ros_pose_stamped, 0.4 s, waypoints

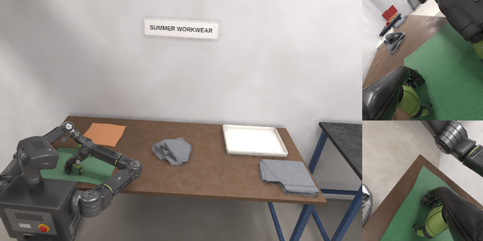R 398 42 17, 1 1 -100, 2 100 1, 52, tips 15 13 124, 21 80 125, 4 81 125, -12 81 122, -27 83 109. L 582 39 17, 0 -1 -100, 2 100 -1, 51, tips 15 -14 124, 21 -80 125, 4 -80 125, -12 -80 122, -28 -83 109. Base. Camera -751 -650 1154, 85 5 -52, 9 -100 5
right_pose: {position: {x: 0.3984, y: 0.0419, z: 0.0169}, orientation: {x: 0.009, y: 1.000, z: 0.003, w: 0.005}}
right_gripper: {position: 0.0521}
right_thumb: {thumb_x: 0.0148, thumb_y: 0.0133, thumb_z: 0.1243}
right_index: {index_x: 0.0214, index_y: 0.0802, index_z: 0.1253}
right_middle: {middle_x: 0.0041, middle_y: 0.0805, middle_z: 0.1253}
right_ring: {ring_x: -0.0123, ring_y: 0.0810, ring_z: 0.1216}
right_little: {little_x: -0.0273, little_y: 0.0826, little_z: 0.1091}
left_pose: {position: {x: 0.5817, y: 0.0386, z: 0.0168}, orientation: {x: 0.011, y: 1.000, z: -0.005, w: 0.001}}
left_gripper: {position: 0.0513}
left_thumb: {thumb_x: 0.0151, thumb_y: -0.0138, thumb_z: 0.1240}
left_index: {index_x: 0.0208, index_y: -0.0802, index_z: 0.1254}
left_middle: {middle_x: 0.0043, middle_y: -0.0801, middle_z: 0.1248}
left_ring: {ring_x: -0.0121, ring_y: -0.0804, ring_z: 0.1215}
left_little: {little_x: -0.0275, little_y: -0.0825, little_z: 0.1091}
base: {forward: 0.0000, left: 0.0000, turn_left: 0.000}

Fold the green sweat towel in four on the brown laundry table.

right_pose: {position: {x: 0.3981, y: 0.0417, z: 0.0151}, orientation: {x: 0.009, y: 1.000, z: 0.002, w: 0.004}}
right_gripper: {position: 0.0121}
right_thumb: {thumb_x: 0.0168, thumb_y: 0.0408, thumb_z: 0.1193}
right_index: {index_x: 0.0208, index_y: 0.0642, index_z: 0.1233}
right_middle: {middle_x: 0.0041, middle_y: 0.0703, middle_z: 0.1237}
right_ring: {ring_x: -0.0123, ring_y: 0.0712, ring_z: 0.1217}
right_little: {little_x: -0.0273, little_y: 0.0727, little_z: 0.1091}
left_pose: {position: {x: 0.5816, y: 0.0390, z: 0.0149}, orientation: {x: 0.011, y: 1.000, z: -0.005, w: 0.000}}
left_gripper: {position: 0.0150}
left_thumb: {thumb_x: 0.0162, thumb_y: -0.0386, thumb_z: 0.1200}
left_index: {index_x: 0.0209, index_y: -0.0655, index_z: 0.1233}
left_middle: {middle_x: 0.0043, middle_y: -0.0711, middle_z: 0.1237}
left_ring: {ring_x: -0.0121, ring_y: -0.0716, ring_z: 0.1216}
left_little: {little_x: -0.0276, little_y: -0.0736, little_z: 0.1091}
base: {forward: -0.0001, left: 0.0002, turn_left: 0.000}
